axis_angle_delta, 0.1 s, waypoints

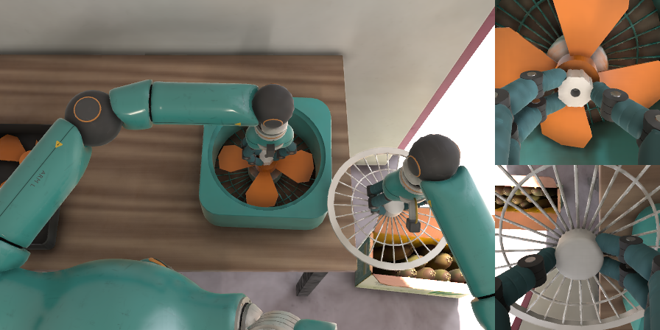R 340 -443 170, 0 -1 -100, -10 99 -1, 31, tips 0 -25 145, 12 23 146, -12 25 146. L 440 -197 88, 0 0 -100, 13 -99 0, 17, tips 0 18 145, 12 -17 146, -12 -16 147. Base. Camera 22 -200 1156, 35 4 -94, 12 -99 0

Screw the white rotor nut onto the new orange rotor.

right position: 0.0 0.0 0.1; gripper: 1.8; thumb: 0.0 3.2 -1.4; index: 0.0 -2.6 -1.1; middle: 0.0 -2.9 -1.3
left position: -0.1 0.0 -0.1; rotation: 0.00 0.00 -1.00 15.7; gripper: 0.2; thumb: 0.0 -1.6 -0.6; index: 0.0 1.1 -0.4; middle: 0.0 1.3 -0.5
base: 0.0 0.0 0.0
